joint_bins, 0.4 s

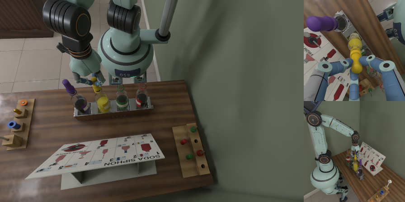R joints 26 -10 128 4 55 -143, 270 -130 303, 0 0 -100, -42 91 0, 13, tips 0 -11 145, 16 9 146, -12 7 145. Torso joints 263. Base. Camera 613 -6 811, -43 15 -89, 12 99 10

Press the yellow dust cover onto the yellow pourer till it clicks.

128 128 128 128 128 128 9 128 121 133 137 133 136 121 132 135 128 128 128 128
